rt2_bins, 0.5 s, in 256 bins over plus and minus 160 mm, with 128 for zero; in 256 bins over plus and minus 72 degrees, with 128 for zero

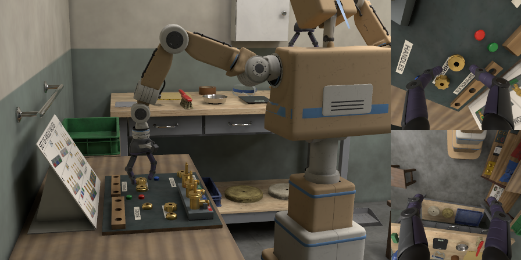R 393 -114 452, 0 0 -100, 0 100 0, 126, tips 0 -74 146, 0 74 147. L 100 660 57, 0 -1 -100, -46 89 0, 54, tips 0 36 146, 0 -35 146. Base. Camera -1484 967 609, 93 -29 -23, -30 -95 1

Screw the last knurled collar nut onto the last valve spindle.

0 128 128 128 128 128 128 0 128 128 128 128 128 128 128 128 123 128 128 129 145 128 128 128 128 128 128 128 128 128
